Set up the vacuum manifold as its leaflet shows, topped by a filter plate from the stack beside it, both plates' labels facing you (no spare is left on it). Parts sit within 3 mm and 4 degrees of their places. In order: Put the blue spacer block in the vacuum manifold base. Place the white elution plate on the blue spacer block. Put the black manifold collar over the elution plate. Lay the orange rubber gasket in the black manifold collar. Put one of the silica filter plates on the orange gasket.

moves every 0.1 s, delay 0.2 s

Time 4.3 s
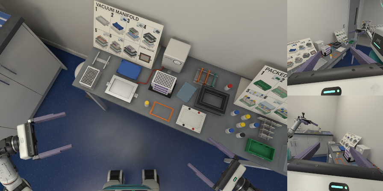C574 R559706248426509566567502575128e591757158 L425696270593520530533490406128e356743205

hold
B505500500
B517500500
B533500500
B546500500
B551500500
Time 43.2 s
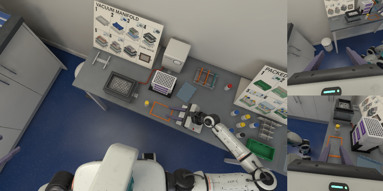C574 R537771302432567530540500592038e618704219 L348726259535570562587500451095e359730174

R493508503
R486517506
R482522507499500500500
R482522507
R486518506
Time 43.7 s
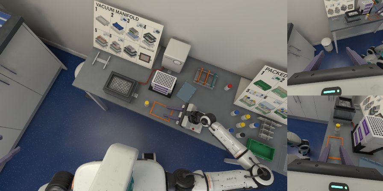C574 R532777305432568529540500592038e617709225 L348726259535570562587500451095e359730174

R491513504500500500517
R495506502
hold
hold
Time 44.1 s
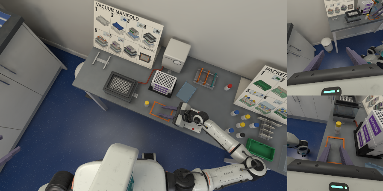C574 R528783306432568529540500592038e616714230 L348726259535570562587500451095e359730174

hold
hold
hold
hold
R499495501
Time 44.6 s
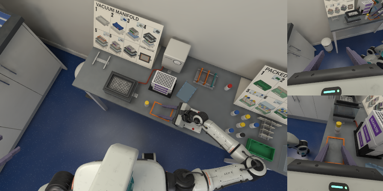C574 R528783306432568529540500592052e616714230 L348726259535570562587500451095e359730174

R499489501
R500482500
R500479499
R500479500
R500481501
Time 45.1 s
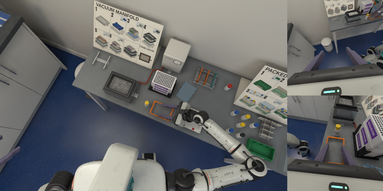C574 R528778307432568529540500592052e617712229 L348726259535570562587500451095e359730174

R500489500
R500496500
hold
hold
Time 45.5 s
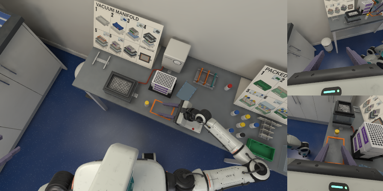C574 R528771307432568529540500592052e617710228 L348726259535570562587500451095e359730174

R497489501
R492476504
R485468508
R478465512
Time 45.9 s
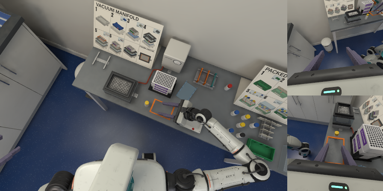C574 R526766307432568529540500592052e617710228 L348726259535570562587500451095e359730174

R470468516e492508532
R464475520e486509542
R460484523e480512547
R457492523501500501500e476512546
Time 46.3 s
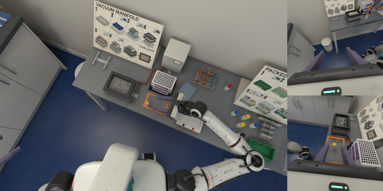C574 R514752314432568529540500592052e613714243 L348726259535570562587500451095e359730174

R456497523
R457499523
R457500524
R457500524
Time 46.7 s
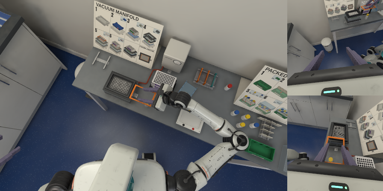C574 R497750324432567529539500592052e604718259 L348726259535570562587500451095e359730174

R457500524
R459500523
R464501520500500500500
R471503516
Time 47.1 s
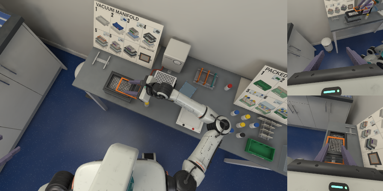C574 R478750335432567529539500592052e589720275 L348726259535570562587500451095e359730174

R482508511
R492512506
R498510503
hold
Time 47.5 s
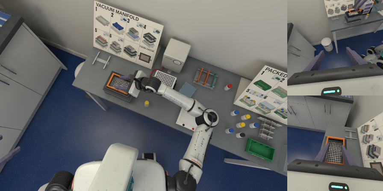C574 R467753341432568528539501592052e576722284 L348726259535570562587500451095e359730174

hold
hold
hold
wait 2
R500504500
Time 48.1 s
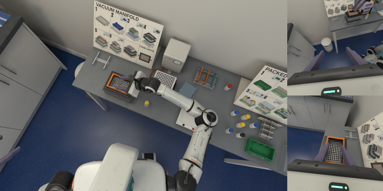C574 R467754341432567529539500592052e576722284 L348726259535570562587500451095e359730174

R500509499499501499500
R500510500
R499508500
R500507500
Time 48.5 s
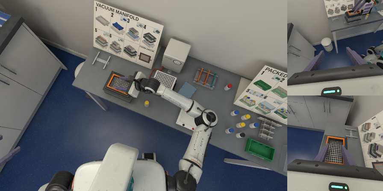C574 R467757341433568529540501592052e575723283 L348726259535570562587500451095e359730174

R500505500
R500505500
R500505500
R500503500
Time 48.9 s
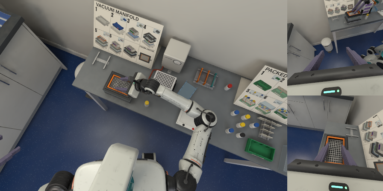C574 R467759341433568529540501592052e575725283 L348726259535570562587500451095e359730174

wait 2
R500501500500500500490
R500501500500500500490
R500501500500500500490
hold
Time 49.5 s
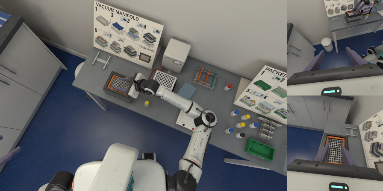C574 R467760341433568529540500592052e575725283 L348726259535570562587500451095e359730174

R500500500500500500496
hold
hold
hold
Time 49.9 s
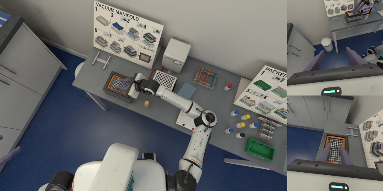C574 R467760341433568529540500592038e575725283 L348726259535570562587500451095e359730174

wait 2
R501489500
R505480500500500500510
R516481501
R529486501500500500523e522491490
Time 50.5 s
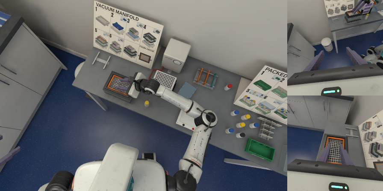C574 R467756341433568529540500592038e576723283 L348726259535570562587500451095e359730174

R540489501500500501500e529492484
R546491502500500501528
R548491502
R549491501500500501513
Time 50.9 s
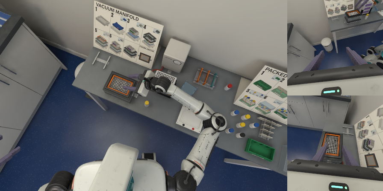C574 R484750342432567530540500591075e588720276 L348726259535570562587500451095e359730174

R549490501
R549490502500499500511
R549491502500499500500
R549491502500500501500
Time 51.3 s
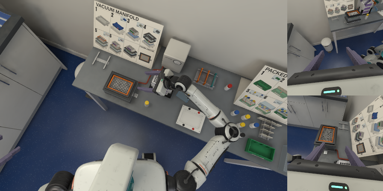C574 R503746342432567530540500592097e597719268 L348726259535570562587500451095e359730174

R549490502
R548491502
R543494502501500500500
R536498502
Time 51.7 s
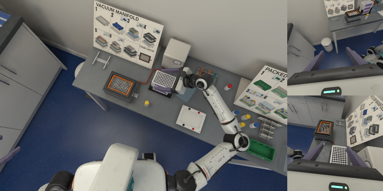C574 R528742342431566530540501592099e606716256 L348726259535570562587500451095e359730174

R523507501
R511514500
R504511500
hold
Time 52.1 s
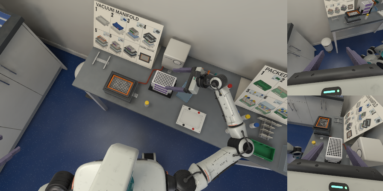C574 R539744342431565530540500592099e608716252 L348726259535570562587500451095e359730174

hold
hold
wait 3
R492509504500500501500
R484518508
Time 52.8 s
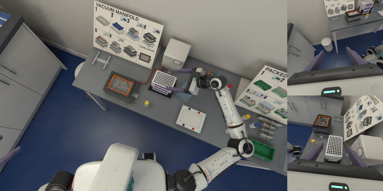C574 R539745342431565530540500592099e609717252 L348726259535570562587500451095e359730174

R483521508
R485519506
R487516505
R489513505
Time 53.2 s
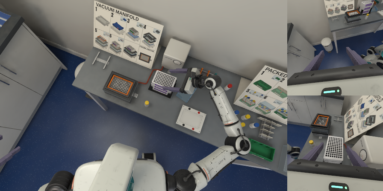C574 R533752345430565530540500592099e606720255 L348726259535570562587500451095e359730174

R494508503
hold
hold
R500500499500500500480
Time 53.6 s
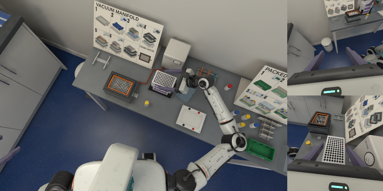C574 R529757347430565530540500592099e604722257 L348726259535570562587500451095e359730174

hold
hold
hold
hold
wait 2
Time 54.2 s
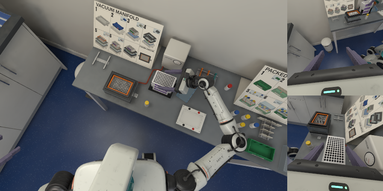C574 R529757347430565530540500592082e604722257 L348726259535570562587500451095e359730174

hold
R500490500500500500490
R500480500500500500490e501489503
R500476501500500500490
R500479500
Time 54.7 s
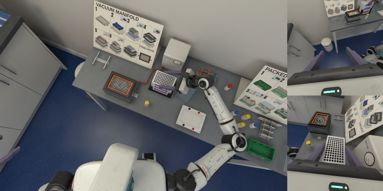C574 R529754347430565530540500592081e605720257 L348726259535570562587500451095e359730174

R500488500
hold
hold
hold
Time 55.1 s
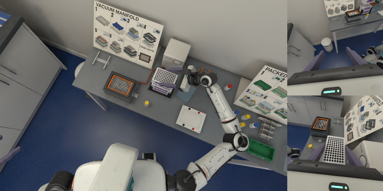C574 R529747347430565530540500592081e605718258 L348726259535570562587500451095e359730174

R487499498
R473499497
R461499496
R454498495
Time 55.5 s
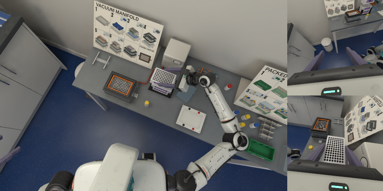C574 R524747346430565530540500592081e603718260 L348726259535570562587500451095e359730174

R450497495
R449498495
R449498495
R449497494
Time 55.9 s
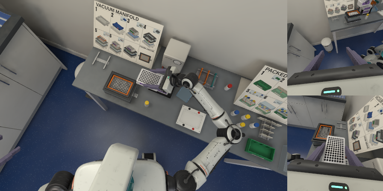C574 R505746345430565530540500592081e599719266 L348726259535570562587500451095e359730174

R449497494
R450498495
R453498496
R459499496
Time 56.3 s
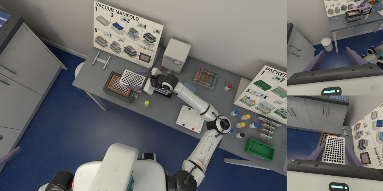C574 R479745343430565530540500592081e585719279 L348726259535570562587500451095e359730174

R473506497
R486512499
R495509500
hold
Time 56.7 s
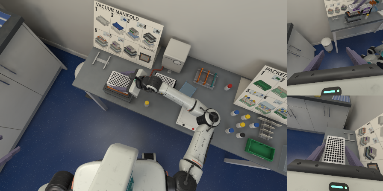C574 R466748342430565530540500592081e576720284 L348726259535570562587500451095e359730174

hold
hold
R500500500
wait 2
R500505500e502499499
R500509500
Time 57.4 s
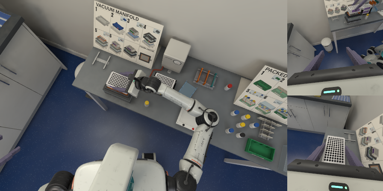C574 R466748342430565530540500592081e576720284 L348726259535570562587500451095e359730174

R500509500
R500509500
R500507500
R500506500
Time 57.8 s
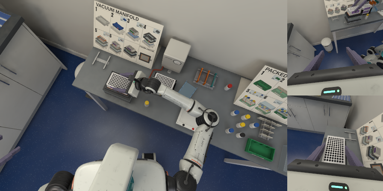C574 R466752342430565530540500592081e576721283 L348726259535570562587500451095e359730174

hold
hold
hold
R500501500500500500514
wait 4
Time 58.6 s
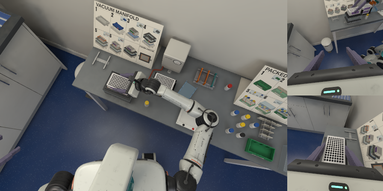C574 R466754342430565530540500592081e576722283 L348726259535570562587500451095e359730174

R500500500
hold
hold
R505488498
R511476495
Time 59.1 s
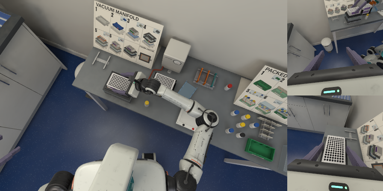C574 R466754342430565530540500592095e577722283 L348726259535570562587500451095e359730174

R519469492
R526466490
R530465488
R531465487
